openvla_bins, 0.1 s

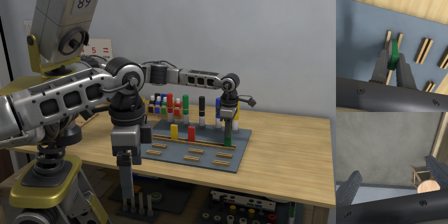R -72 127 734, 4 92 38, 6 -39 92, 110. L 236 84 1411, 4 92 39, -35 38 -86, 15. Base. Camera 1524, -4 -92 -38

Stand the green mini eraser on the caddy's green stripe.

128 128 128 128 128 128 255 128 126 127 128 128 128 19 128 128 128
